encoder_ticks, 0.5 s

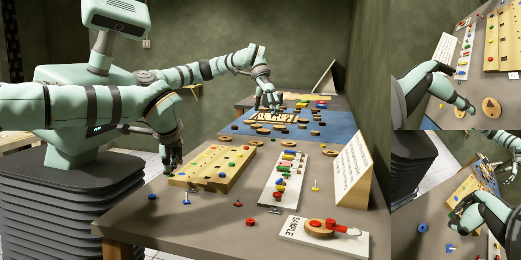R joints 87 89 -61 118 146 -73 -31, 466 -202 846, 0 0 -100, -7 100 0, 0, tips 15 32 90, 16 45 91, 6 37 57. L joints 95 86 -55 101 126 -76 16, 594 251 930, 0 0 -100, -71 70 0, 81, tips 13 10 103, 18 -89 104, 3 -90 105. Torso joints 92. Base. Camera 776 -846 1118, -36 91 -23, 93 37 1
3037,3065,1354,3391,3712,1219,1692,0,15,32,90,16,45,91,6,37,57,3123,3023,1418,3193,3484,1182,2231,81,13,10,103,18,-89,104,3,-90,105,92,0,0,2048

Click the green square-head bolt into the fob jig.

3136,2810,1315,3269,3621,1196,1808,0,16,36,88,17,41,89,6,37,55,3123,3023,1418,3194,3484,1183,2230,81,13,10,103,18,-89,104,3,-90,105,92,0,0,2048
